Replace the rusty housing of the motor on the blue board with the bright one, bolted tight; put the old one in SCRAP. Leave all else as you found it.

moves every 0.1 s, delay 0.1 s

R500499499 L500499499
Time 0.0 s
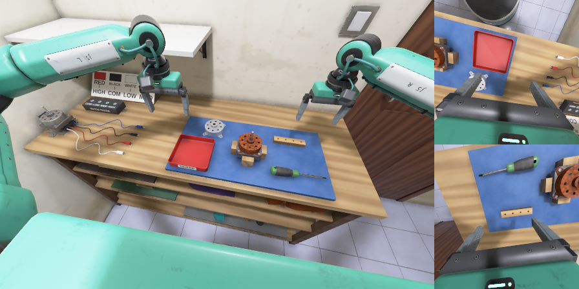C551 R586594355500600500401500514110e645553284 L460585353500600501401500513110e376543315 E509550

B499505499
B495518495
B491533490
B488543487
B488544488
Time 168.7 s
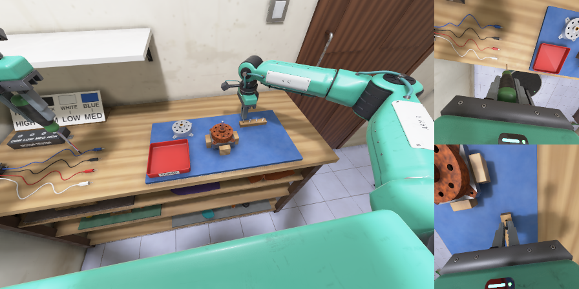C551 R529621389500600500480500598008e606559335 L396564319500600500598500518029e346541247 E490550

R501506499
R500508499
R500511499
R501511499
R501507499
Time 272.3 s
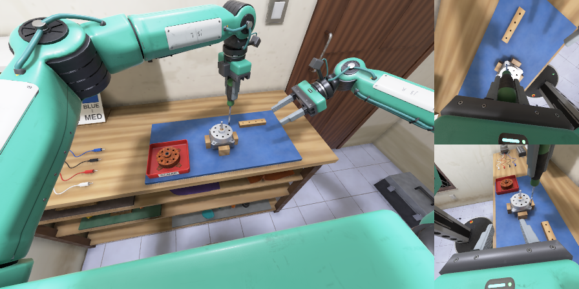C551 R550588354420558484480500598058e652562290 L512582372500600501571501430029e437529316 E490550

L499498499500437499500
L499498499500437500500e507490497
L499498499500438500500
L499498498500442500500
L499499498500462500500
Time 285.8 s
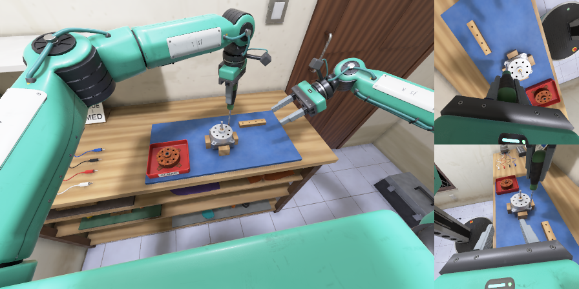C551 R550589354420558484480500598058e652562290 L512585372499600501437500422029e436535318 E490550

L500502499499563499500
L500502498500562499500
L499502498500562499500
L499502498499562499500
L499502499499562499500
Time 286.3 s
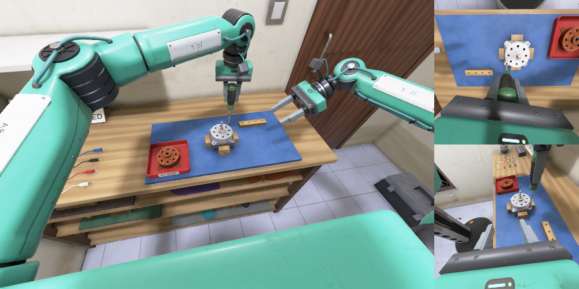C551 R550589354420558484480500598058e652562290 L512585372500600501402500521029e436538319 E490550

L500501498499558499500
L500495498499538499500
L500488498500512500500
L500488498500479499500e502492498
L499493498500453500500e503492498
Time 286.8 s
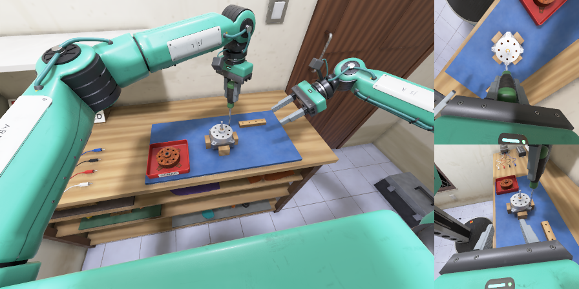C551 R550588354420558484480500598058e652562289 L513583371500600500419500559029e436538318 E490550

L498498499500440500500e503494499
L499499499500438500500
L499499499500438500500
L499499499500438500500
L499498499500438500500
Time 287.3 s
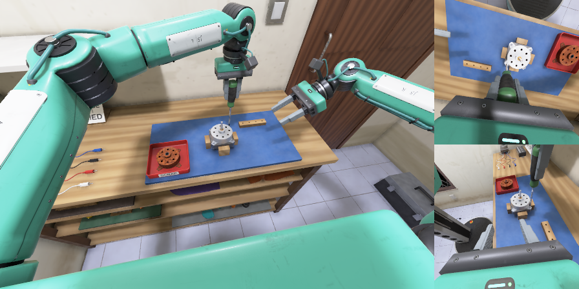C551 R550589354420558484480500598058e652562290 L512583372500600500411500455029e437535318 E490550

L499498498500438499500
L499499498501437500500
L499499499500437500500
L499498499500438500500e505492498
L498498499500438500500
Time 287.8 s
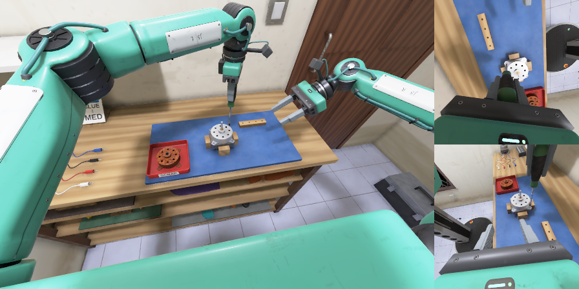C551 R550589354420558484480500598058e652562290 L512583372500600500501500400029e437531317 E490550

L499498498500437500500
L499499498500437500500
L499499499500438500500
L499498499501438500500
L499498499501438500500e505489496
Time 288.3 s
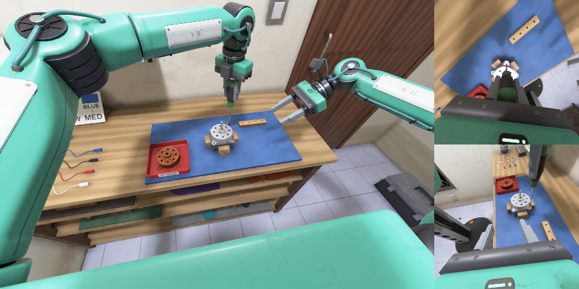C551 R550589354420558484480500598058e652562290 L512582372500600500591500458029e437527315 E490550

L499499498500437500500
L499498499500437500500
L499498499500442500500
L499498499500463500500
L499499498500485500500
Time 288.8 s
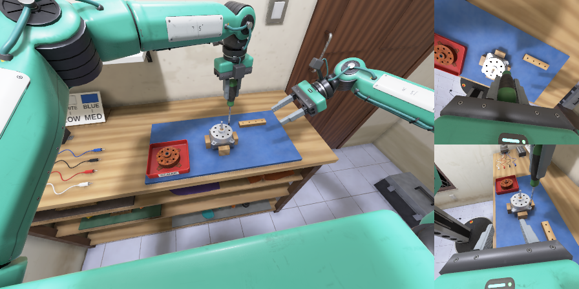C551 R550588354420558484480500598058e652562290 L512582372500600500585500552029e439521314 E490550

hold
hold
L499502499500481499500
L499506499500465499500
L499508499500472500500
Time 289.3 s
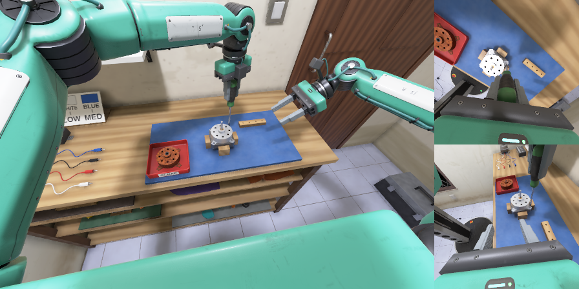C551 R550588354420558484480500598058e652562290 L512584372500600500568500573029e439521313 E490550

L500508498500494500500
L500505498500523500500
L499502499500546500500
L499502499500558500500
L499502499500560499500
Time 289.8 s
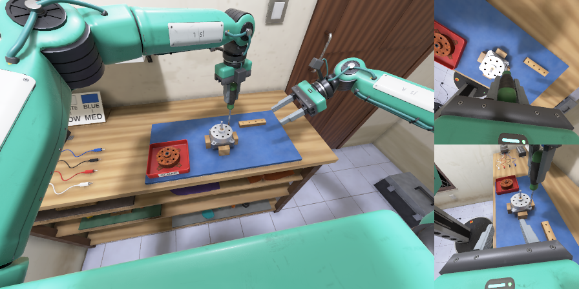C551 R550588354420558484480500598058e652562290 L512586372500600500593500537029e439524315 E490550

L499502499500561499500e498511504
L499502499500561499500
L499502499500561500500
L499502499500561500500
L499502499500561499500
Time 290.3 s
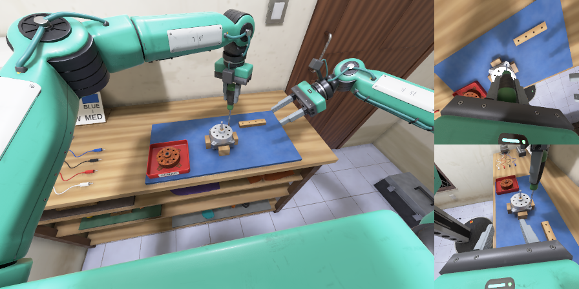C551 R550589354420558484480500598058e652562290 L512586372499600500577500436029e438529316 E490550

L499502499500561499500
L499502499500561499500
L499502499500561499500
L499502499500561499500
L499502499500562499500
